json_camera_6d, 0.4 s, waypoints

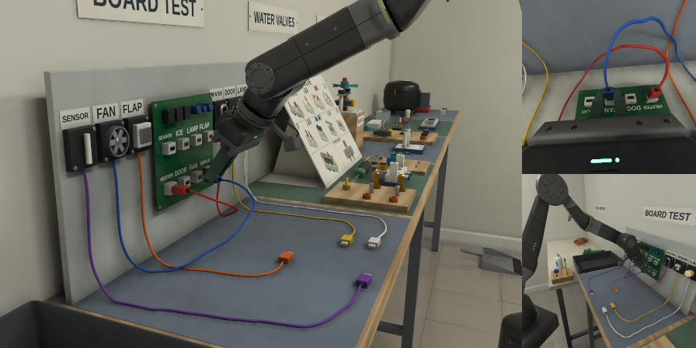R -85 -1 920, -53 74 42, -40 22 -89, 17. Camera 1230, 1 -97 -24
{"arm": {"position": [-0.085, -0.001, 0.920], "rotation": [0.749, 0.639, -0.176, -0.399, 0.223, -0.889], "gripper": 0.017}}

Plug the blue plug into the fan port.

{"arm": {"position": [-0.097, -0.003, 0.925], "rotation": [0.744, 0.642, -0.184, -0.408, 0.218, -0.887], "gripper": 0.000}}
